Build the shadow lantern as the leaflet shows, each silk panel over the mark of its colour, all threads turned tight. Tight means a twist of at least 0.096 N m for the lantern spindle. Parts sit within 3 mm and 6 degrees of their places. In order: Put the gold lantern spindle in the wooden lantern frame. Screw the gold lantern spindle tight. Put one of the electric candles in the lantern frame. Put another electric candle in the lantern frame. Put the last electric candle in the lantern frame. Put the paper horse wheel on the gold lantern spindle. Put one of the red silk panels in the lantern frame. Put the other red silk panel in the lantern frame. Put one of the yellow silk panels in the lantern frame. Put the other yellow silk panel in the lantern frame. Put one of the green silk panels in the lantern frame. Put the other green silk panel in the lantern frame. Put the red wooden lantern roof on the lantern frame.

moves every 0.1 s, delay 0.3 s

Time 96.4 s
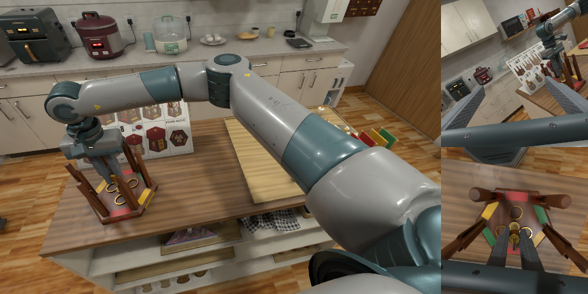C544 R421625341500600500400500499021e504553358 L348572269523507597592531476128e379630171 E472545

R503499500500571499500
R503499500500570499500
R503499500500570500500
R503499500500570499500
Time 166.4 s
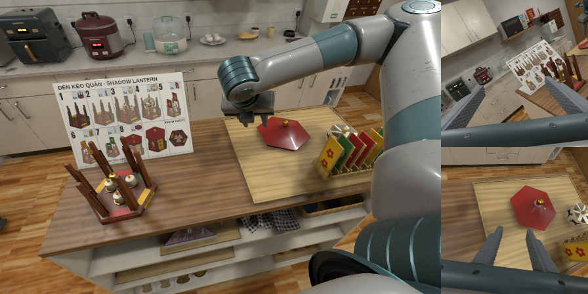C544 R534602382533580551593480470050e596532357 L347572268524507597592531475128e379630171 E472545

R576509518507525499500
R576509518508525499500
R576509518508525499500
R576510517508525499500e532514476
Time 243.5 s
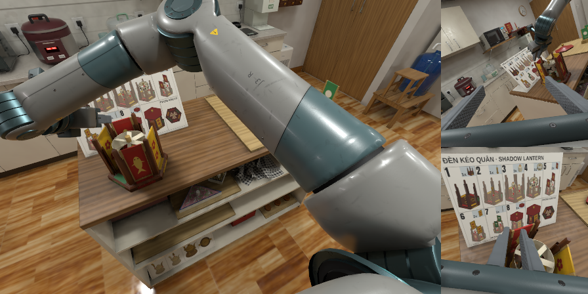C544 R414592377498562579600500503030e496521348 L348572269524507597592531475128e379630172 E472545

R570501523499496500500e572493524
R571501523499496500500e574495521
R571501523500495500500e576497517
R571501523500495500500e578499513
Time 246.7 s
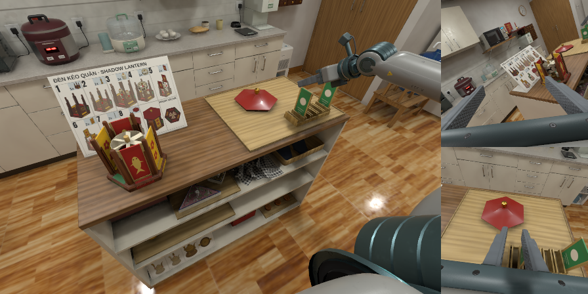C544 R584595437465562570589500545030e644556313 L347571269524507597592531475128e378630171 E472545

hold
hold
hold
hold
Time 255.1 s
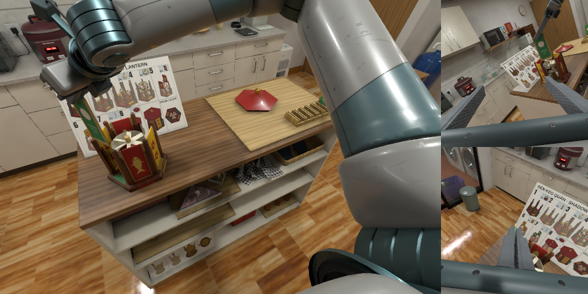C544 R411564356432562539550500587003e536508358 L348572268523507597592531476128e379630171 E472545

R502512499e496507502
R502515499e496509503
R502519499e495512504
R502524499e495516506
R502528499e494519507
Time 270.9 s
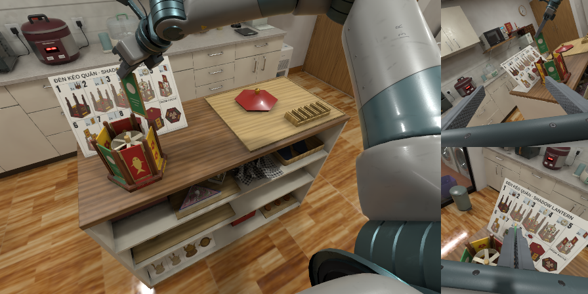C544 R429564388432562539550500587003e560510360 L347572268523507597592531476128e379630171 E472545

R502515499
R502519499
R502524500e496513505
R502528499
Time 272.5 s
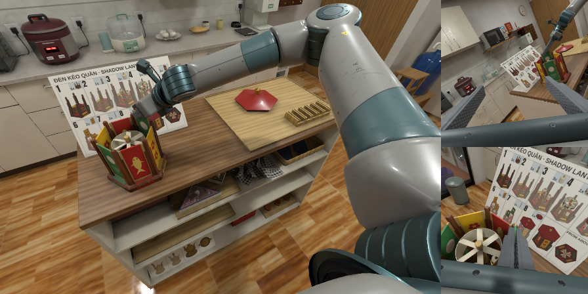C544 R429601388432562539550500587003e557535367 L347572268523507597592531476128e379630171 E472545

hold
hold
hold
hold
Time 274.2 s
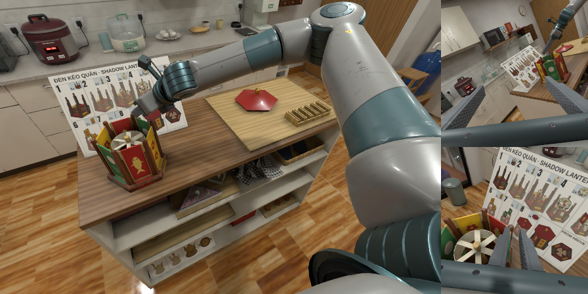C544 R434594392434561544555499584020e561530366 L347572268524507597592531476128e379630171 E472545

R566509549501517501500e541513494
R566510548501517500500e539512493
R567511548501517500500e537512492
R567511547501517500500e533513492
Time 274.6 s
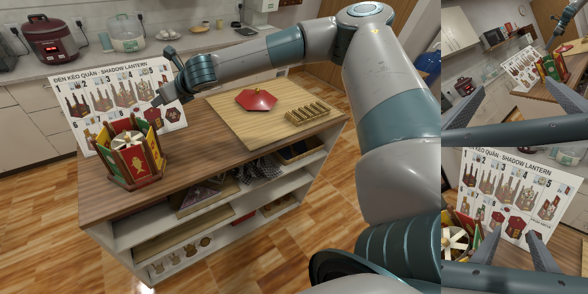C544 R453595406443561555569499572056e574533364 L347572268524507597592531475128e379630171 E472545

R567512548501518500500e531514492
R567512548501518500500e528513492
R567512547501517501500e525512492
R567511547501517501500
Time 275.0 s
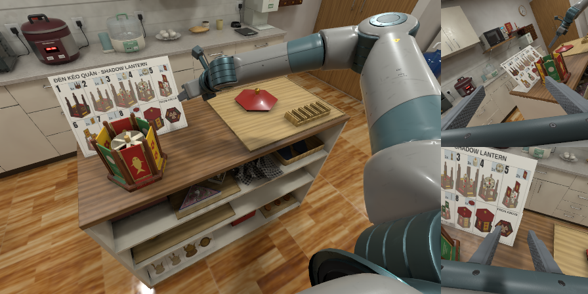C544 R473598422454560565581499559056e585536362 L347572268524507597592531475128e379630171 E472545

R567511546501517500500
R568511547501517500500e518510493
R568511547501517500500e515509494
R567511546501517500500e512508495
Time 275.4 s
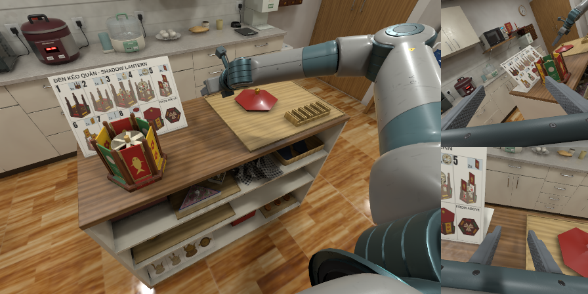C544 R493602437466559573590499543056e594540359 L347572268524507597592531475128e379630171 E472545

R567511546501517500500e510510496
R567512545502518500500e504510499
R567512546502518500500e503510499
R566513543501517500500e498510502
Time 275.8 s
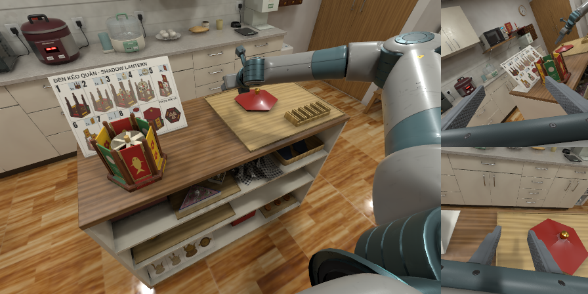C544 R514606452480559578597499526056e598543357 L347572268523507597592531476128e378630171 E472545

R562514541501516500500e497511502
R552515533501515500500e493512504
R538515524501512500500e492511504
R523513514501509500500e491507504
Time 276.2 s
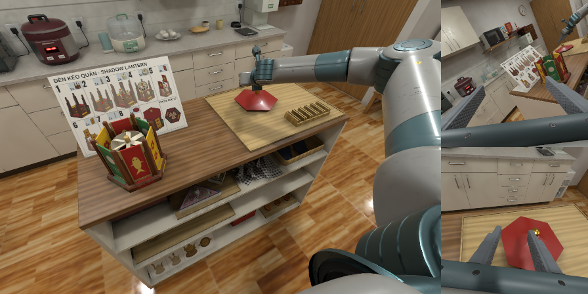C544 R534610466494558581600499508056e599546357 L347572268523507597592531476128e378630171 E472545

R512508507
hold
hold
hold
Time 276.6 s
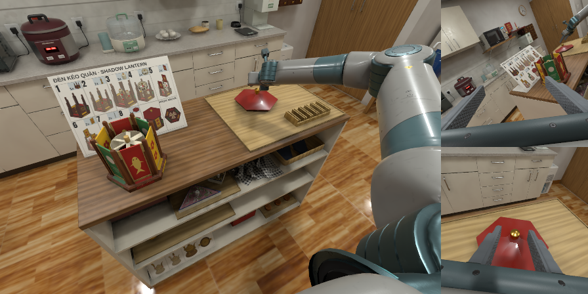C544 R544615472503557582600500497056e597549358 L347572268523507597592531476128e378630171 E472545

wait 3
R499498499
hold
hold
R500502501500500501486
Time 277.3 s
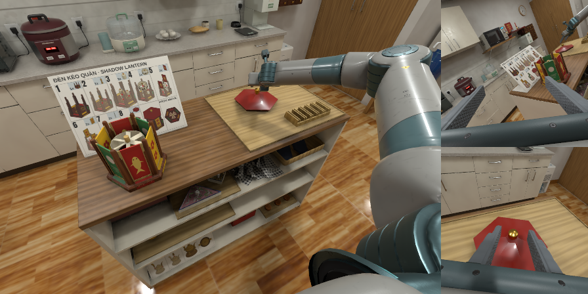C544 R544615473504557582600499496056e597549358 L347571268523507597592531476128e378630171 E472545

R500507505
R501514510
R501520514
R502524516
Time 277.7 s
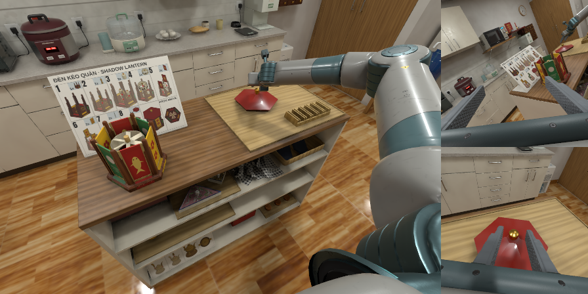C544 R544616473504557582600500496042e596549359 L347571268523507597592531476128e378630171 E472545

R501525516501499500500
R501522513
R501516510
R501510506
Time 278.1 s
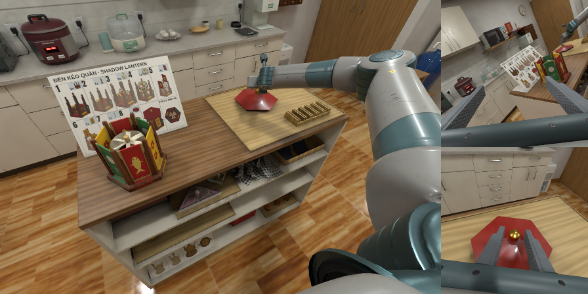C544 R544623478503557582600500496042e591553360 L347571268523507597592531476128e378630171 E472545

hold
hold
hold
hold
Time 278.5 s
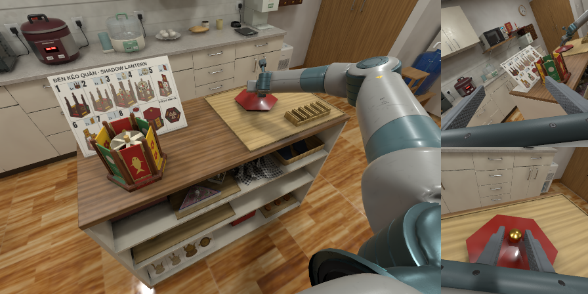C544 R544627481503557582600500497042e589556361 L347571268523507597592531476128e378630171 E472545

R500498499500500500479
hold
hold
hold
hold
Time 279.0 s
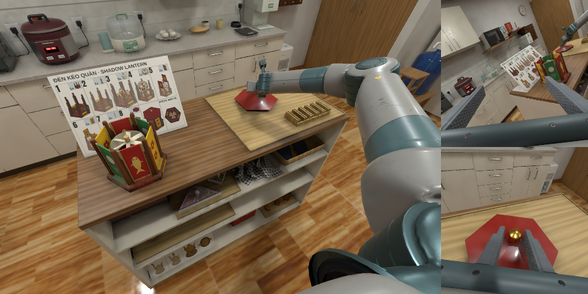C544 R544628481503557582600500497025e589557362 L347571268523507597592531476128e378630171 E472545

R501498499500500500494
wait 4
R500491499
R500482498e500490501
R498467497500499500500e505483498
R494455494500497500500e509476496
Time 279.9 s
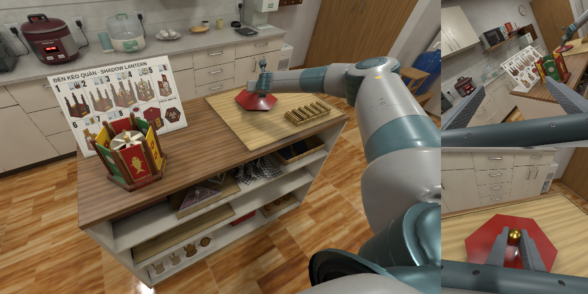C544 R544628481503557582600500497025e589556361 L347571268523507597592531475128e378630171 E472545

R487444488500495500500e513472494
R479440480500493500500e513469494
R468444471500493500500e513471492
R460450463500493500500e510475493
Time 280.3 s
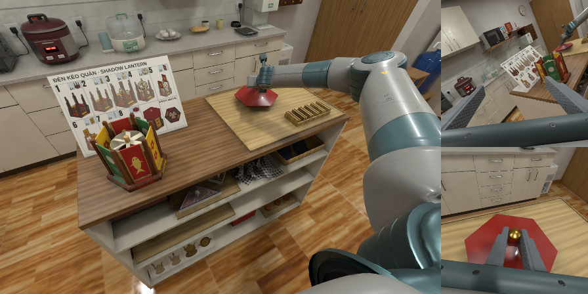C544 R543618480502557582600500498025e592550360 L347572268524507597592531475128e379630171 E472545

R452461457500493500500e504480496
R448470453500493500500e500484498
R446477451500494500500e496487500
R445480450500494500500e492489502
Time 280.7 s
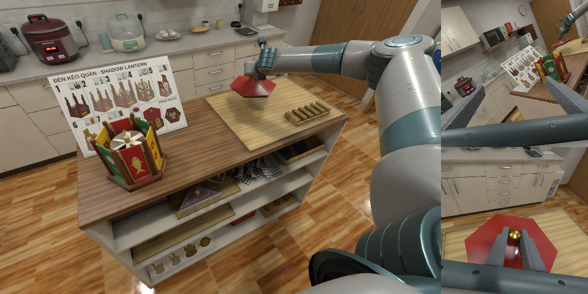C544 R534601472496557582600500505025e596541358 L347572268524507597592531475128e378630171 E472545

R445482449500494500500e488489504
R444482449500494501500e485489505
R444482448500494501500e481487506
R444483448500494500500e478488507
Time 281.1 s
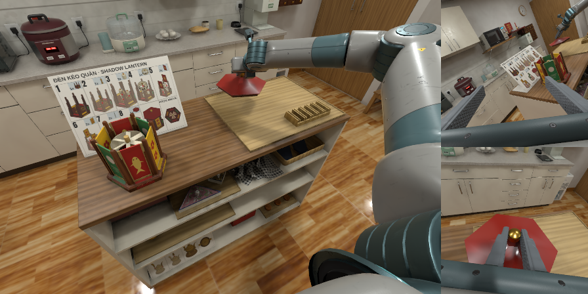C544 R517594457490557581599500512025e594537358 L347571268524507597592531475128e378630171 E472545

R444483448500494500500e473487508
R445483449500494500500e471485508
R445483449500494500500e468484508
R446483449500494500500e464485508
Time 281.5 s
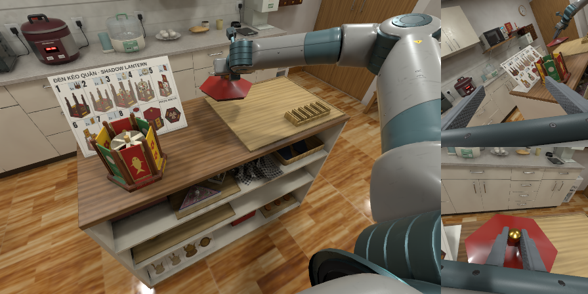C544 R500589441485557581598500518025e588534360 L347572268523507597592531476128e378630171 E472545

R446483449500494500500e461486508
R446482449500494500500e458485507
R445482449500494500500e455484506
R445482449500494501500e453483504
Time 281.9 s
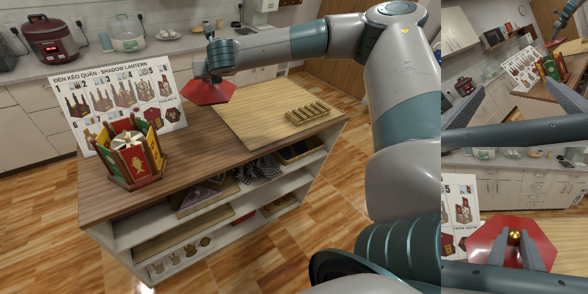C544 R483584426480557580597500525025e578529362 L347572268523507597592531476128e379630171 E472545

R446483449500494500500e450482502
R446483449500494500500e448482500
R447483449500494500500e448484499
R446483449500494500500e447485497
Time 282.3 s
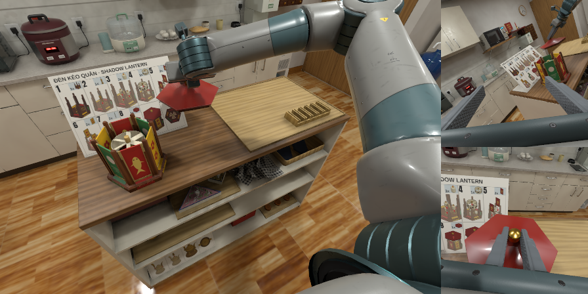C544 R465579410475557578595500531025e564524364 L347572268523507597592531476128e379630171 E472545

R446483449500494501500e446484494
R446484449500493501500
R446489449500493501500
R448497450500493500500e444495490
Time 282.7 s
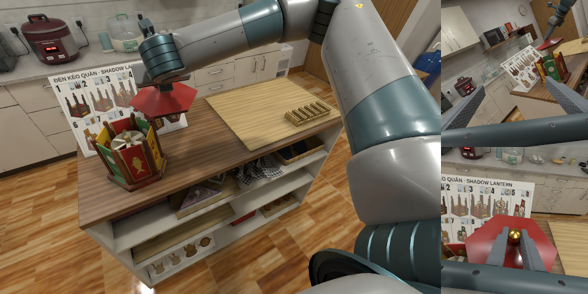C544 R448574394470557576593500537025e547518363 L347572268523507597592531476128e379630171 E472545

R455511456501493500500e449503492
R464524464501493500500e459512496
R477529477500494501500e473518500
R488527487500495501500
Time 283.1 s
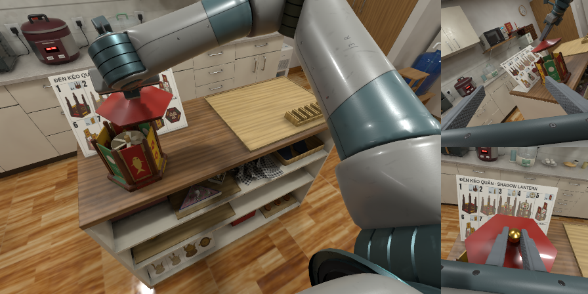C544 R431571379465557574590500543025e530515360 L348572268523507597592531476128e379630171 E472545

R496517494
hold
hold
hold
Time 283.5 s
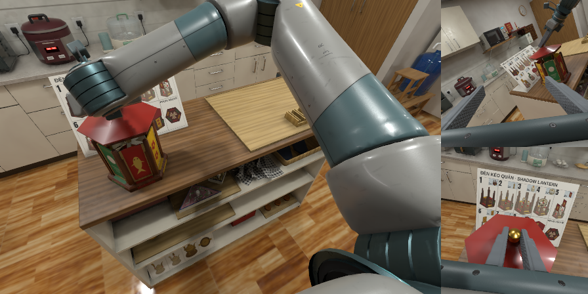C544 R423580372460557572587500549025e524521360 L348572268523507597592531476128e379630171 E472545

hold
R502499500
hold
hold
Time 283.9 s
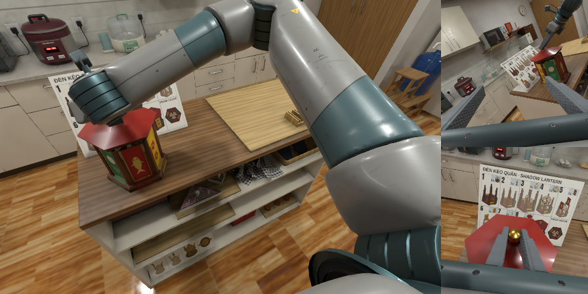C544 R423582371459557572587500549025e524521360 L348572268523507597592531476128e379630171 E472545

R503499500
hold
hold
hold
hold
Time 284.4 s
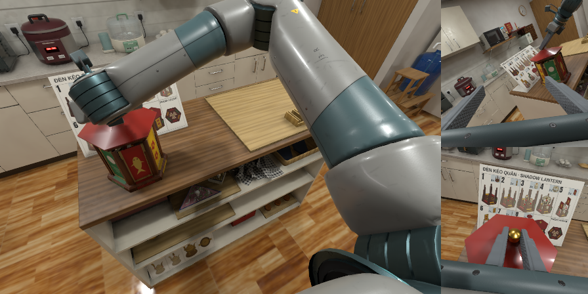C544 R423582371459557572587500549025e524521361 L348572268524507597592531476128e379630171 E472545

R502502499
R503505499
R503507499
R502508500
R502508500
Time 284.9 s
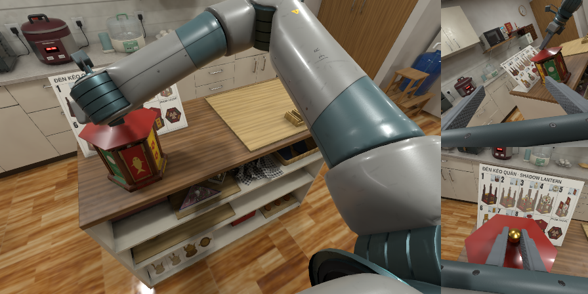C544 R423583371459557572587500549025e524522361 L348572268523507597592531476128e379630171 E472545

R501508499
R501508499
R501507499500500500500
R502505499
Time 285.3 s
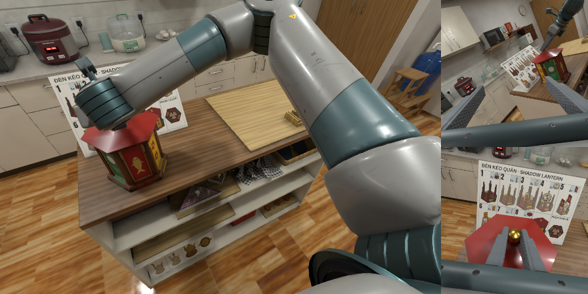C544 R424586371459557572587500549025e524524361 L348572268523507597592531476128e379630171 E472545

hold
hold
hold
R502499500500500500525
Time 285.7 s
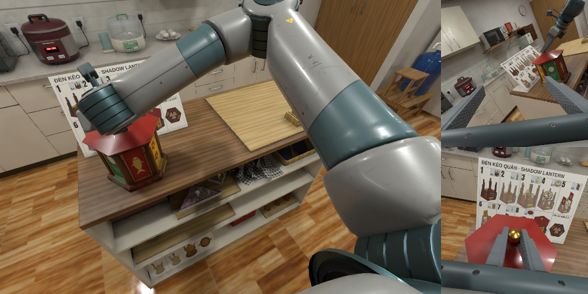C544 R424588371459557572587500549025e523526362 L348572268523507597592531476128e379630171 E472545

hold
hold
hold
R502498499
R503494496
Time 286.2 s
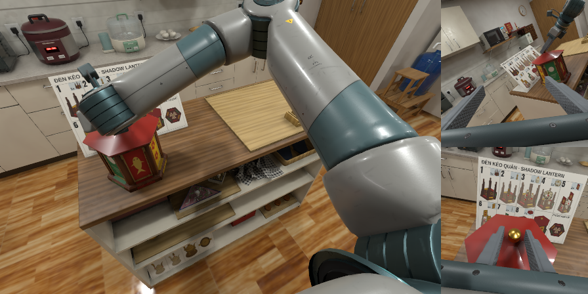C544 R424588371459557572587500549050e523526362 L348572268523507597592531476128e379630171 E472545

R506488491
R510477484e501481494
R513467479
R514453477
R513444478
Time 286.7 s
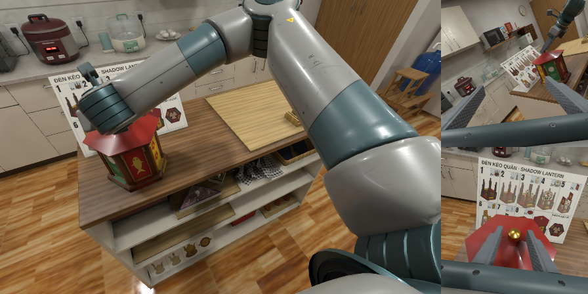C544 R424586370459557572587500549050e524524361 L348572268524507597592531476128e379630171 E472545

R511441483e510462487
R508444487e510464487
R506455492
R504466495
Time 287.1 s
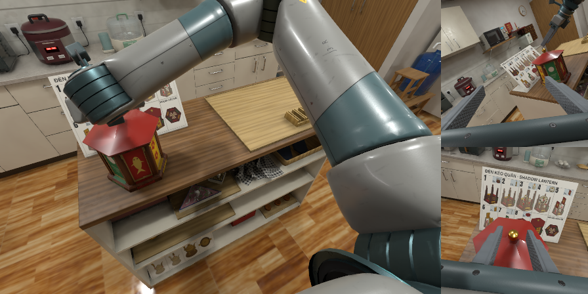C544 R428572364459557572587500550050e527513358 L348572268524507597592531476128e379630171 E472545

R503480497
hold
R502495499
hold
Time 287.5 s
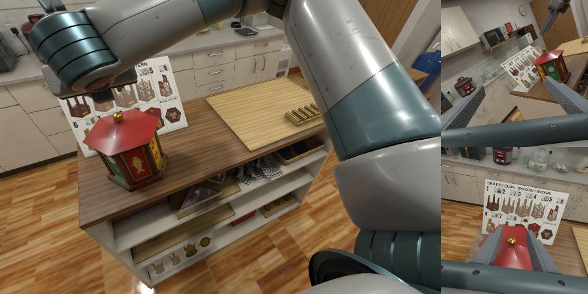C544 R429558361459557572587500550050e529505355 L348572269524507597592531476128e379630171 E472545

hold
hold
hold
hold
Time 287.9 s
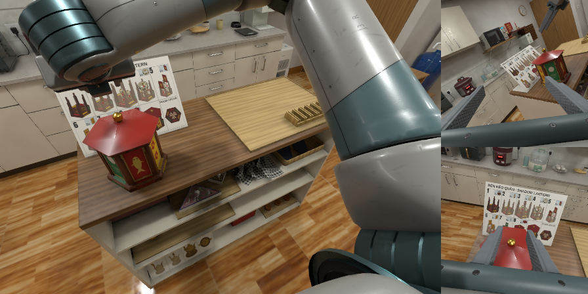C544 R430557361459557572587500549050e529504355 L348572268523507597592531476128e379630171 E472545

hold
hold
hold
hold
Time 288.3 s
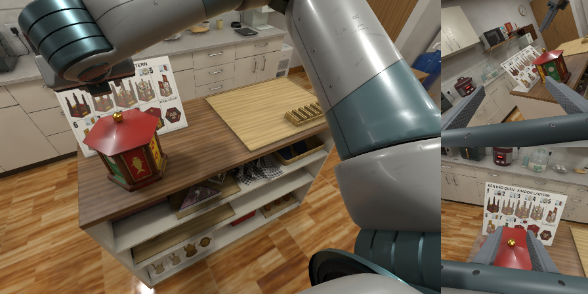C544 R430557361459557572587500549050e529504355 L348572268523507597592531476128e379630171 E472545

hold
hold
hold
hold
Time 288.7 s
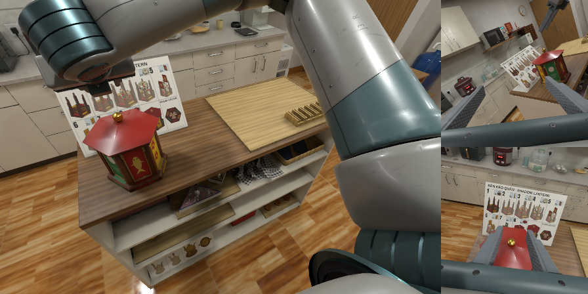C544 R430557361459557572587500549050e529504355 L348572268523507597592531476128e379630171 E472545

done
